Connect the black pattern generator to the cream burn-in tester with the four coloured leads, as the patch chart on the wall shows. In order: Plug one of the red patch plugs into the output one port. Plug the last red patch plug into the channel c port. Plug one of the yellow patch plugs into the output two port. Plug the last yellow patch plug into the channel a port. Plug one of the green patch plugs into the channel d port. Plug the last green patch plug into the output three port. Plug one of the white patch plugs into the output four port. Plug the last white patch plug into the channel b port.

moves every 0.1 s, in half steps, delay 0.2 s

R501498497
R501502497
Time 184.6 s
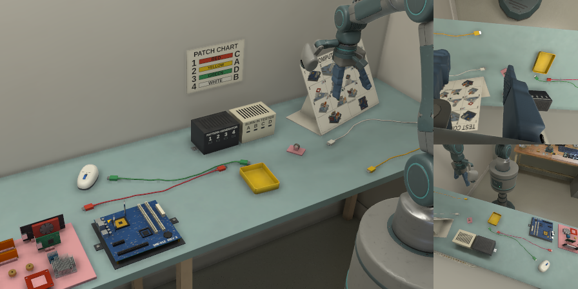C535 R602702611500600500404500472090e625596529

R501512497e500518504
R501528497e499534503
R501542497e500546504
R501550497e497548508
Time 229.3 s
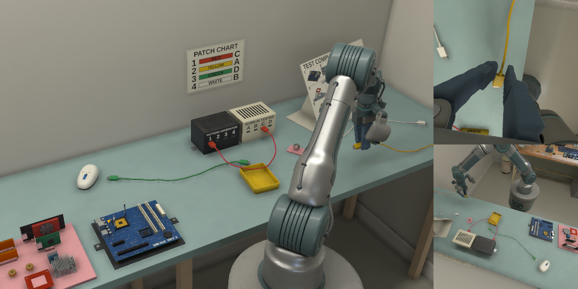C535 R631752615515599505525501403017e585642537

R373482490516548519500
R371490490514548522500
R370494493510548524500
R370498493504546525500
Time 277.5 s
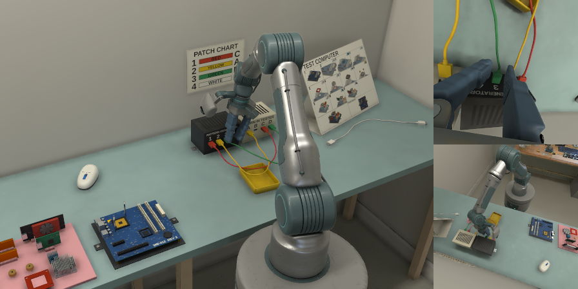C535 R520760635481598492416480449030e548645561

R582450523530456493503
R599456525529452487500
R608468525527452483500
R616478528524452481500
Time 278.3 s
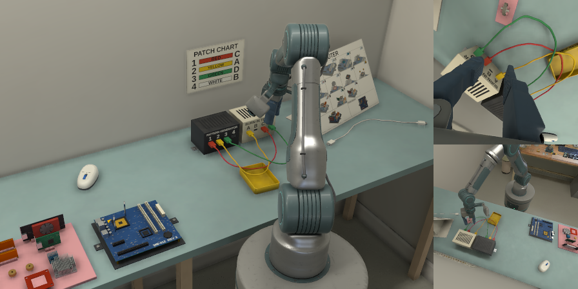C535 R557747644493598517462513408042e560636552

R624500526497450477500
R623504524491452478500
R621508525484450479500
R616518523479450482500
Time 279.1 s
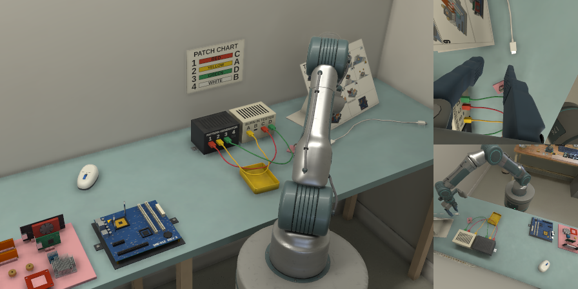C535 R609753656510599501540497408042e581655569

R550560505478462500500
R532546501485472501500
R518528500491484500500
R506510499496494500500
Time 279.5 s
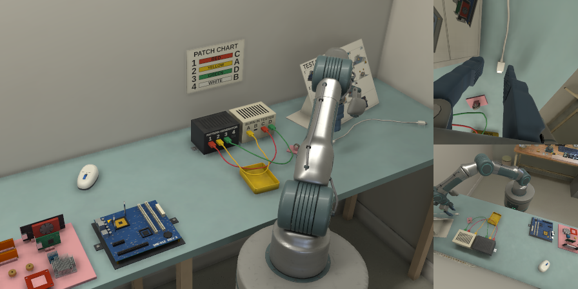C535 R620764658512599489562484423042e586669577

hold
R499498498
R499496498502500499500
hold
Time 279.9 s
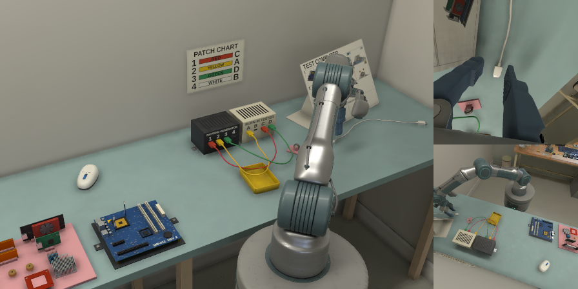C535 R622767658512598486566482427042e588675580

hold
R498496496
hold
R500502496500500500494
R500512496
R500524496500500500486
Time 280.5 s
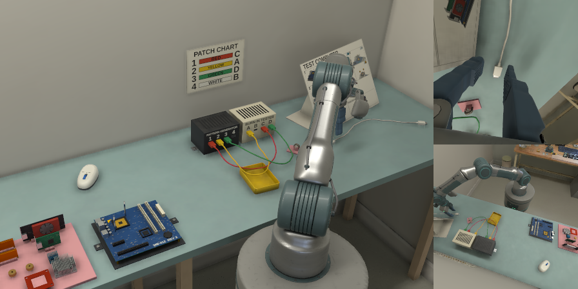C535 R622767658512598487566482427042e588675580

R502534495
R502534495
R500526496
R499516498
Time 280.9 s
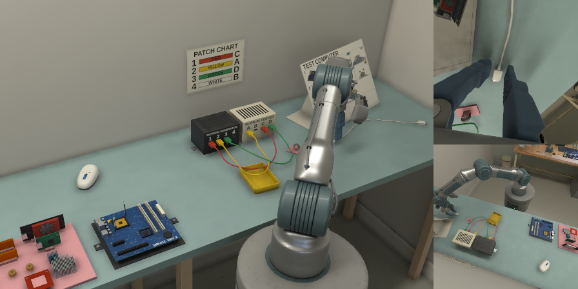C535 R622773658512598486566482427028e588677581

R499512498
R499508498501498502497
hold
R498502496500500500500
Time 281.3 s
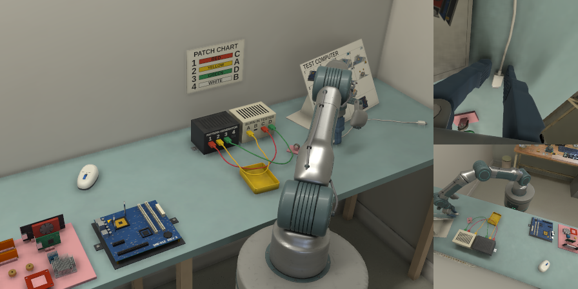C535 R622777658512598487566482427028e589679581

hold
R498500496499500498475
R498500496500500500500
hold
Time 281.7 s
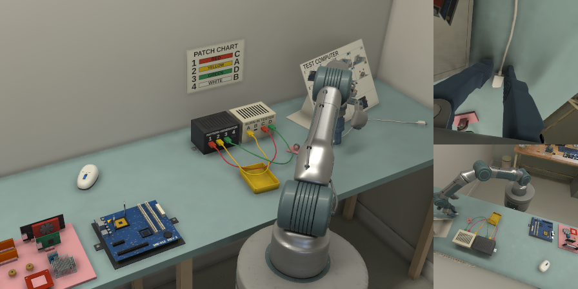C535 R622777658512598487566483427018e589679581

hold
R500494496
R500482496
R498468496
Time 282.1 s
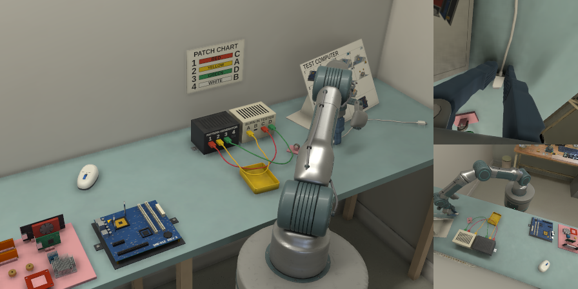C535 R622777658512598487566483427017e589679581

R498456496
R499462498
R499478498
hold
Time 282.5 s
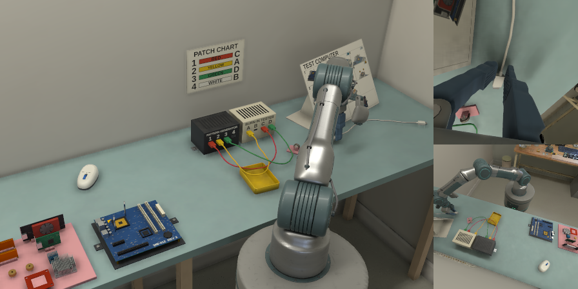C535 R622770658512599487566483427017e589676580

hold
hold
hold
R498496496
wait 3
R496480497504506498500
R495462496508514498500
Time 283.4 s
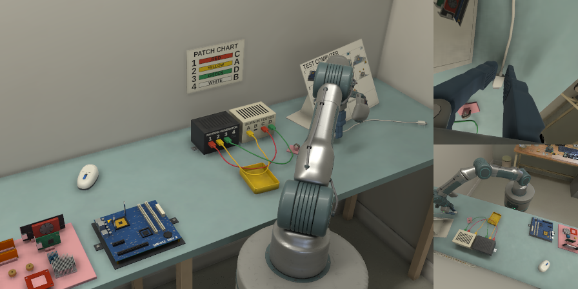C535 R622770658511598487566483427017e589675580

R488438481515526499500
R478426462523538497500
R460424435530546498500
R442434415532548501500
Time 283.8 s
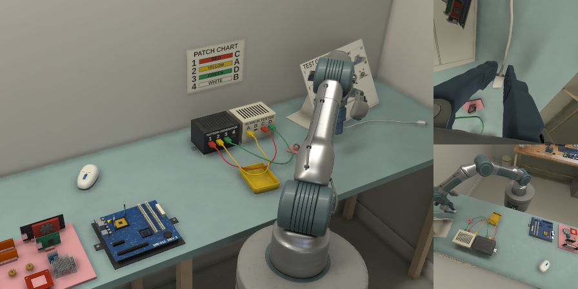C535 R621764657511599491559486420017e588668576

R430442408532548506500
R420444411533548508500
R411442420533548512500
R404440428533546516500
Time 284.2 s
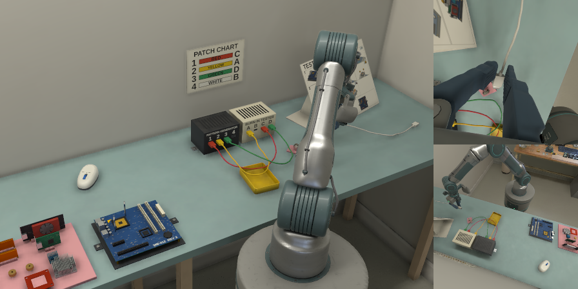C535 R611750642511599512528508404017e580640555

R402438434532544522500
R399438440531542525500
R394436444530542527500
R390438449526540529500
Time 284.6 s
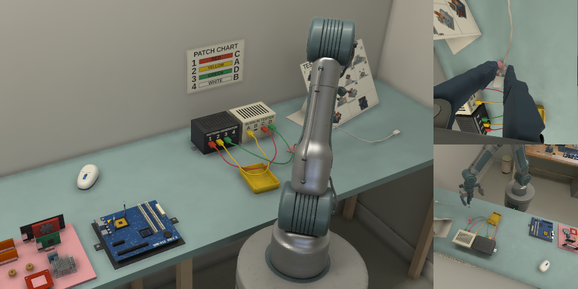C535 R592738627509594533494534406017e570624529

R387440453519538533500
R384446454512534536500
R379452462501530538500
R374462471487526536500
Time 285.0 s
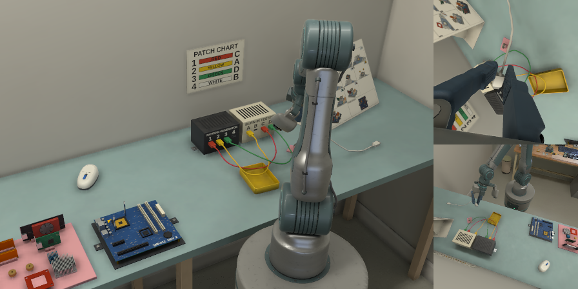C535 R567724615502587550455545423017e562616501

R374484487469520532500
R380510504457518529500
R407550526449518524500
R439584543449520520500
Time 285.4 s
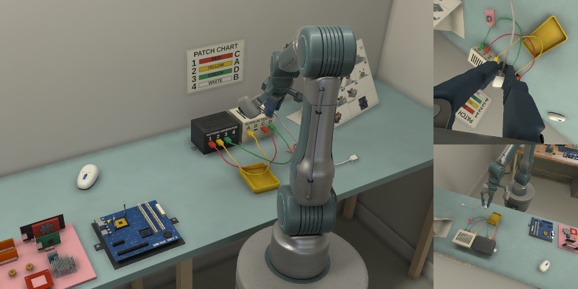C535 R546718609492589544435528430017e560616499

R469608552455520512500
R488614556461522507500
R496610554466520504500
R495606552472518503500
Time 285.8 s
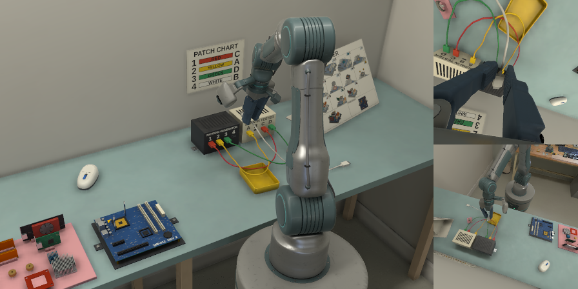C535 R531737619483598510422493438017e554627536

R491592548482514500500
R487576540491510500500
R485556532496504500500
R486540525
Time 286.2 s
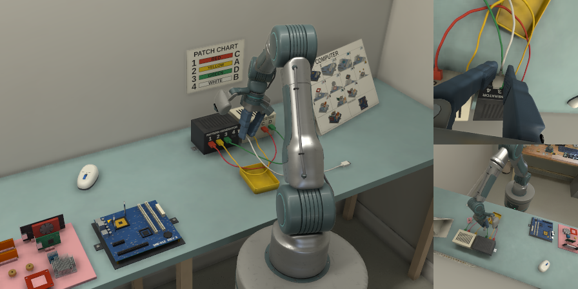C535 R530756629482598494415481450017e553639555

R490526519
R494514510
hold
hold
